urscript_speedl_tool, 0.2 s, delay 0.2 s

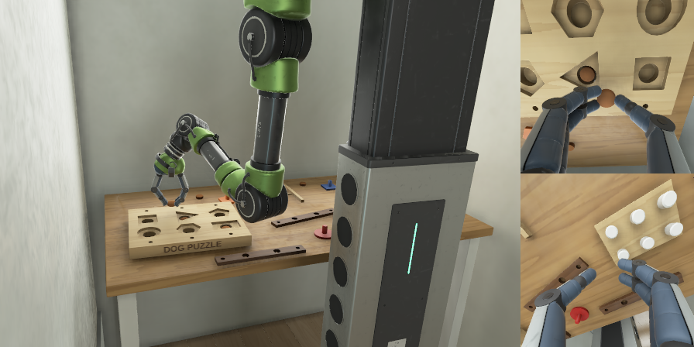R 339 460 1345, 0 100 0, 100 0 -6, 30, tips 0 -24 145, 12 23 147, -12 23 147. L -256 483 1192, 1 100 0, -98 1 -18, 19, tips 0 19 145, 12 -17 146, -12 -17 147. Base. Camera 563, 1 31 95, 100 -4 0

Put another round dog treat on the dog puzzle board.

speedl(in_tool([0.000, -0.002, 0.000, 0.00, 0.00, 0.00]), a=5) # right
rq_move(193) # right
set_thumb([0.000, 0.000, 0.000]) # right
set_index([0.000, 0.000, 0.000]) # right
set_middle([0.000, 0.000, 0.000]) # right
speedl(in_tool([0.027, 0.067, 0.052, 0.01, 0.01, -0.06]), a=5) # left
rq_move(248) # left
set_thumb([0.000, 0.000, 0.000]) # left
set_index([0.000, 0.000, 0.000]) # left
set_middle([0.000, 0.000, 0.000]) # left
set_base([0.000, 0.000, 0.00])
